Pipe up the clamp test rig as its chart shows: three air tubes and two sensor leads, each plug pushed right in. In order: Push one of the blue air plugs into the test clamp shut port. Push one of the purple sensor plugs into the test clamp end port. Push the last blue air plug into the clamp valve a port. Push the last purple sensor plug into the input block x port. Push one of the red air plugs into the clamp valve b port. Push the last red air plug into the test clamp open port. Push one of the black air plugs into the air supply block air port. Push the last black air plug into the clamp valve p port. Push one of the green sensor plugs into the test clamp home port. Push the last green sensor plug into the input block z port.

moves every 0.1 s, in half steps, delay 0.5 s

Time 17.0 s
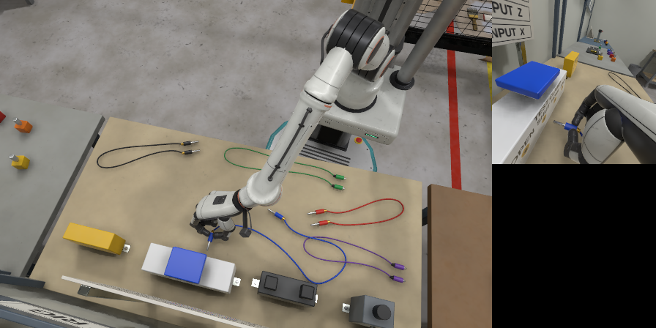C565 R467756306489593465404500529000t525550654i526579657m509565588r485562579l468560571e554627384

Rt502515493i503486492
Rt502514493
Rt502515493m500500501
Rt502511495i502490495
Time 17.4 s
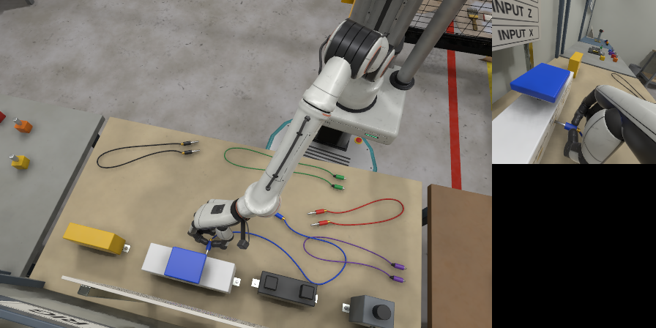C565 R466756300489593465405500530000t525551654i526579656m509564589r485562579l469560572e553630380

R500498496t502512494i502488494
R498498490t502515493i502486492
R498498486t502517492i502484491
R499498481t503519490i503482489
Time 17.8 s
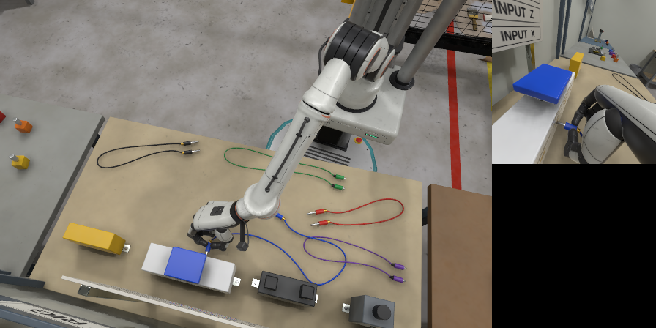C565 R466756299489593465405500530000t525550654i527579656m509564588r485562579l469560572e553631380

Rt502510496i502490495
R500498496t501500500i501500500l500500501
R503500504t501499500i501501500l500500501
R504502509500496500500t501498500i500501500l501500500
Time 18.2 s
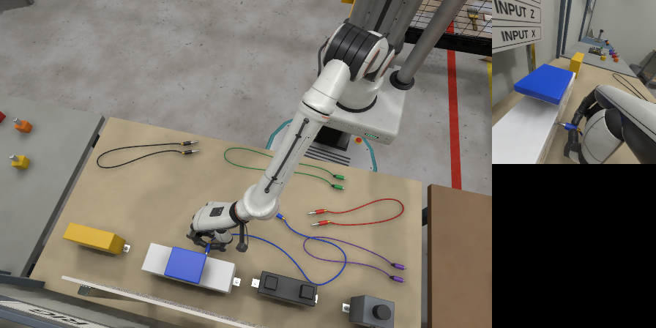C565 R465756298489593465405500530000t524551654i527579656m509564589r485562579l469560572e553631379

R506504514500492500500t500498500i500501500l501500500
R507506517500490500500t500497500i500502500
R508504515t500493501i499508500m500498506r500498505l501497503
R504500509500498500500t500495500i498508499m500497510l500498503
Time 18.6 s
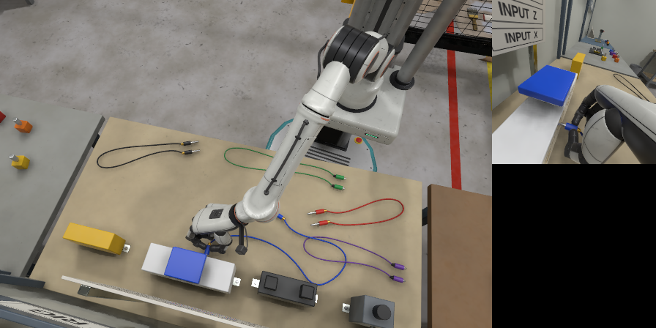C565 R465756297489593465405500530001t524550654i527580657m509564589r485562579l468560572e553632378

Rt500499500m500498512r500497510l501499506
Ri499501500m500500509r500499506l501499504
Rt500508500i500496500m500501507r500498509l502498509
hold
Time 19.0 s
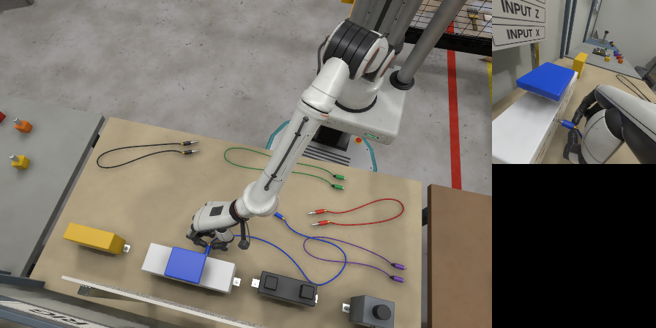C565 R466757299491593464403500524005t524547654i527583657m509564589r485562579l468560572e553631380

Rt500504500i501495500
Rt500501500i501495500
Rt500501500i501495500
Ri500495500
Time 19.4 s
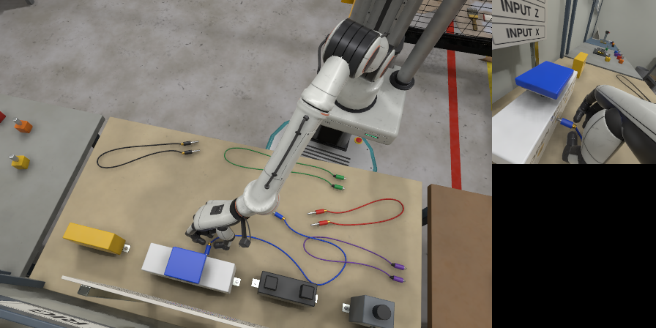C565 R466757300491593465403500524010t525545654i525590657m509561602r486558589l469557579e553630381

Rt500503500i500495500
Rt500503500i499500500
Rt500504500i500501500
Rt500504500
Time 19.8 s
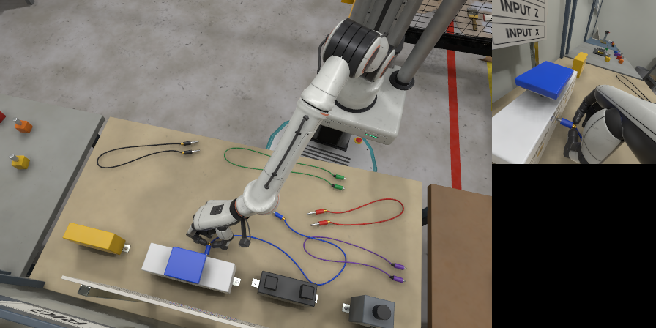C565 R466757300491593465403500524001t525550654i526584657m509562605r486557594l470556585e553630381

Rt500504500
Rt500505499
Rt501503498i501495498
Rt502509495i502489495m500500496r500500496l500500497
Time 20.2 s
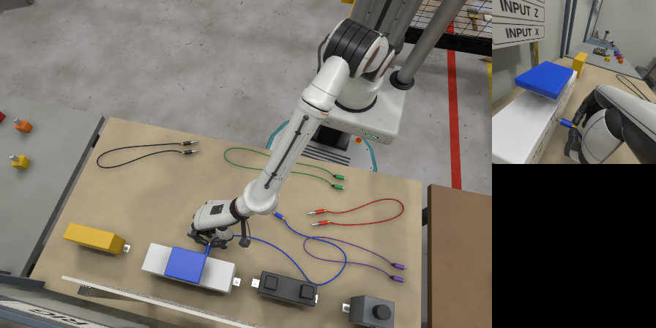C565 R466757300491593465403500524000t524552655i526582657m509562605r486557594l470556585e553630381

Rt502514492i503484491m500499495l501500496
Rt502516491i503483490r500500496
R500496496t503518491i504482490m500500495r500500496l501501496
R499496488t503520490i504480489m500500495r500500496
R498496478t504522488i505479487r500501496l501501497
R495496470i505478487m500500496r500501496l500501497
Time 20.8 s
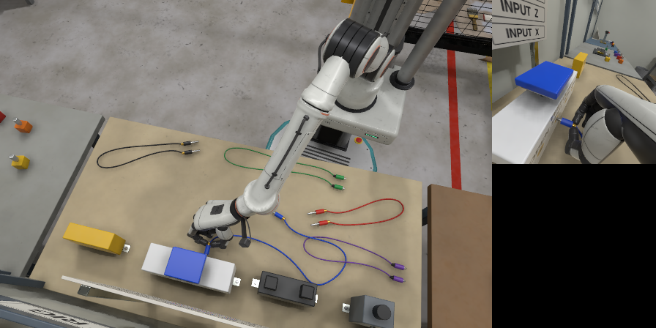C565 R466757300491593465403500524000t524555654i526581657m509562605r486557593l470556584e553630381

R493494465m500500496r500501496l500501497
R493492458m500500496r500501496l500501497
R494492456m500501496r500501497l500501497
hold
